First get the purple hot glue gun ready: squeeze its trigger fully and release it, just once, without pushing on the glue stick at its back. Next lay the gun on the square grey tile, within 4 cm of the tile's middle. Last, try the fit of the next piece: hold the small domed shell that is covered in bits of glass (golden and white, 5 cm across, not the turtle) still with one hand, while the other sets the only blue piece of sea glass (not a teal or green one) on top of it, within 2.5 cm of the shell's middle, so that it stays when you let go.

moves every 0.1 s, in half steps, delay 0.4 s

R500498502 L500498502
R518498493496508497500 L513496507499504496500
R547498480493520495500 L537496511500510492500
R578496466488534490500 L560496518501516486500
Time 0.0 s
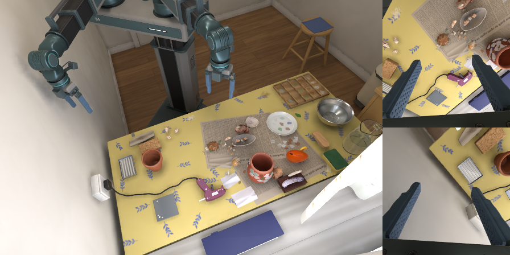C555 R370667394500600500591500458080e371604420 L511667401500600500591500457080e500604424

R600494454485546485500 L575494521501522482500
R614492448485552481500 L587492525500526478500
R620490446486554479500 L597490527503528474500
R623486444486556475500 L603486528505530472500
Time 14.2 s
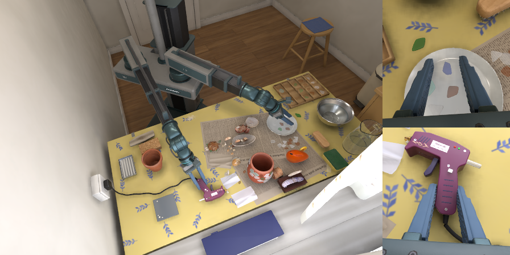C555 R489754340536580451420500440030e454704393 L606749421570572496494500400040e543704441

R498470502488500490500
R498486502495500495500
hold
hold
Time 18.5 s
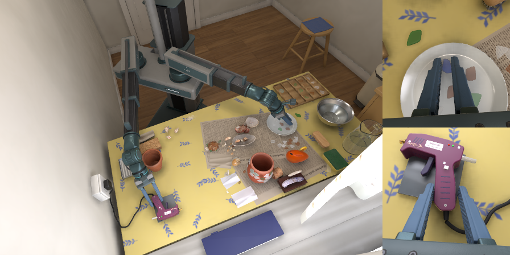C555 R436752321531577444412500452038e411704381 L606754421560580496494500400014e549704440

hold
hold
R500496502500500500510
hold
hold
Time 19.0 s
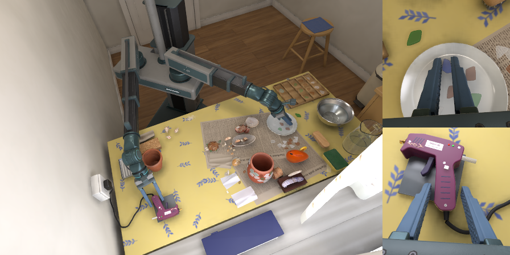C555 R436752321531577444412500452047e411704381 L606754421560580496494500400014e549704440

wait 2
R498480502489500494500 L500492502499500496500
R499460504478500488500 L498486502500500492500
R504444509470496484500 L498480502500500488500
R520436512469490482500 L498476502499500485500
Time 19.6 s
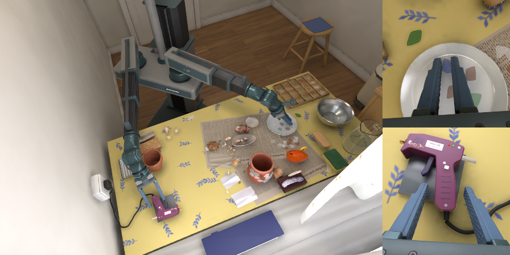C555 R436752321531577444412500452057e411704381 L606754421560580496494500400014e549704440

R557442521473476483500 L500472502499500484500
R596456531480462486500 L498470502499500482500
R621472537489452492500 L498470502499500484500
R624482544495448495500 L498472502499500485500
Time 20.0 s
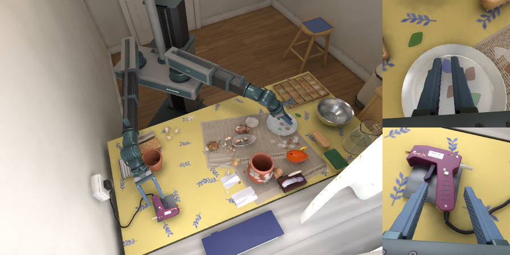C555 R437746322537567435413500451057e408704387 L606752421564577496494500400014e547704440

R620490553498448498500 L500476502498500487500
R617496561500448500500 L500478502498500489500
R616502567502446502500
R613504568501446504500 L498492502
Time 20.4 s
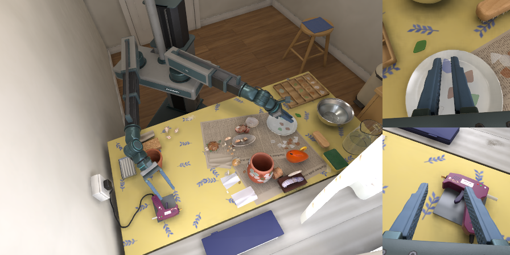C555 R454737327558553438427500431057e412704390 L606747421573569496494500400014e542704441

R613506570503448505500 L500494502500500498500
R609506570503448505500
R603506567501450506500 L500496502500500500500
R596506563501454506500
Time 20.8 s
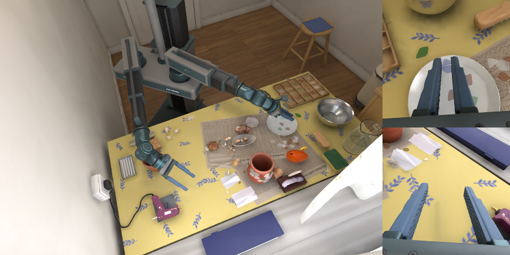C555 R479737339577553464458500409057e423704386 L606744421577563495494499400014e539704442

R587506557501458504500
R578504551499462504500
R569504546499468504500
R560502540499472504500
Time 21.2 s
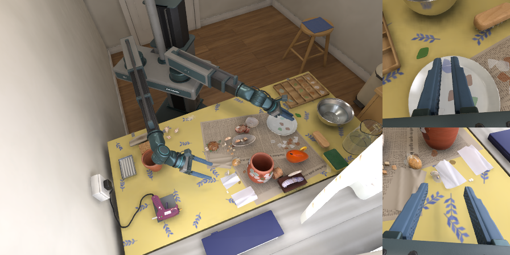C555 R502739353583556494494500400057e441704380 L606743421578563495494500400014e539704442

R549500532500476502500 L498496502
R538500526500482502500
R521498516500490502500
R507496507500496500500
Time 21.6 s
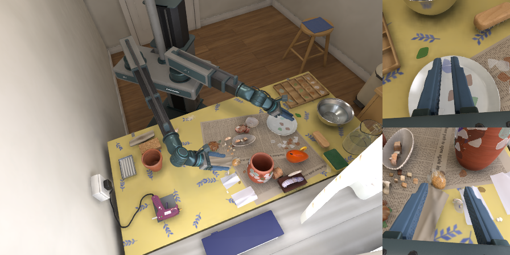C555 R519741364579559517521500402057e458704376 L606743421578563495494500400014e539704442

hold
hold
hold
hold
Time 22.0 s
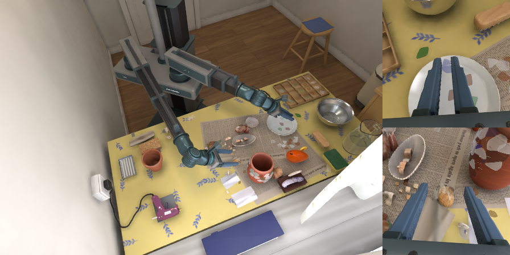C555 R528742370575560527534500406057e468704375 L606743421578563495494500400014e538704442

R506512503497498507500 L481478490494498491508
R509526504493494517500 L461462478485494481500
R511534506492494521500 L449460470465488483500
R507534503492496523500 L449464466443484489500
R505532505492498521500 L451472466427482498500
R503524505492500519500 L455480467419480507500
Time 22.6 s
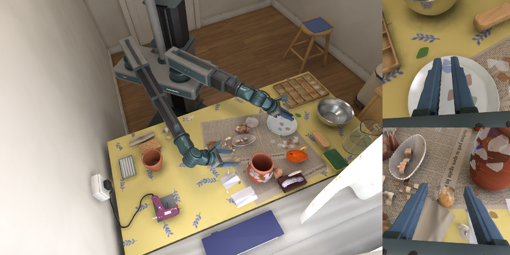C555 R528743370574562527535500406057e469704375 L605742421579561495495498400014e537704441

R499518504493502515500 L461486470418478515500
R500512502494500511497 L464490473419480521500
R500504502497500506500 L468492476420480525500
L472494478421478532500
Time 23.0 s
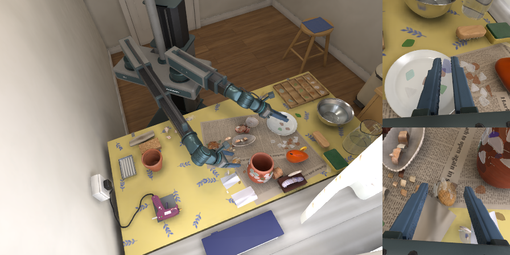C555 R530750371562574526538500407057e477704376 L594736414585551484504463407014e524704443

R498496502 L472496478422478534500
R498496502500500500496 L474496479425478539500
R498496502500500500497 L475496481427476541500
R500496502 L475496483429476543500
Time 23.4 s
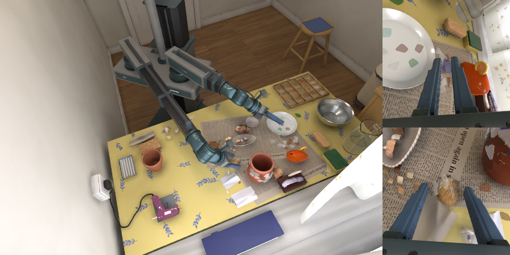C555 R530754371556579523538500407057e481704378 L587734408581548467525420445014e519704447

R500496502500500500497 L475496483430476546500
L475496483434476548500
R500496502500500500497 L474498485435474551500
L474496485437474553500
